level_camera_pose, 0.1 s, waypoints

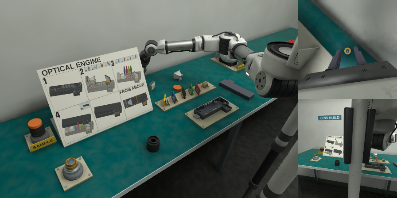R -82 620 989, -52 86 -1, -2 0 100, 40. Base. Camera 657, 3 60 80, 100 -5 0
R479655497448586499498500600040 B500500500

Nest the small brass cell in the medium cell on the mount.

R478658497449586499497500600040
